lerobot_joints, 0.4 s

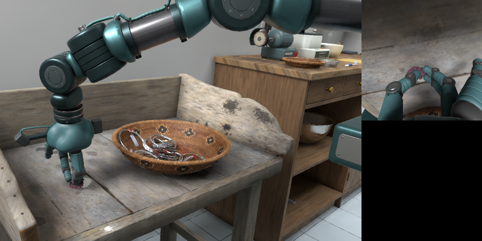R joints -50 81 42 14 58 47, 557 561 20, 9 -9 -99, 98 -14 11, 4, tips 0 -12 144, 35 102 129, 12 10 147, -12 11 147, -35 102 129. Camera -104 849 384, 70 -65 -30, -66 -75 6
{"j1.pos": -50.1, "j2.pos": 80.6, "j3.pos": 41.6, "j4.pos": 13.9, "j5.pos": 57.5, "j6.pos": 46.8, "grip.pos": 3, "thumb_x.pos": 0.0, "thumb_y.pos": -11.8, "thumb_z.pos": 143.9, "index_x.pos": 34.5, "index_y.pos": 102.4, "index_z.pos": 129.0, "middle_x.pos": 11.5, "middle_y.pos": 10.5, "middle_z.pos": 146.5, "ring_x.pos": -11.5, "ring_y.pos": 10.9, "ring_z.pos": 146.5, "little_x.pos": -34.5, "little_y.pos": 102.4, "little_z.pos": 129.0}

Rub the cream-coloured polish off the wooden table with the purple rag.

{"j1.pos": -49.4, "j2.pos": 77.4, "j3.pos": 49.5, "j4.pos": 12.3, "j5.pos": 52.8, "j6.pos": 48.1, "grip.pos": 6, "thumb_x.pos": 0.0, "thumb_y.pos": -14.5, "thumb_z.pos": 145.2, "index_x.pos": 34.5, "index_y.pos": 102.5, "index_z.pos": 128.9, "middle_x.pos": 11.5, "middle_y.pos": 10.8, "middle_z.pos": 146.6, "ring_x.pos": -11.5, "ring_y.pos": 11.2, "ring_z.pos": 146.6, "little_x.pos": -34.5, "little_y.pos": 102.5, "little_z.pos": 128.9}
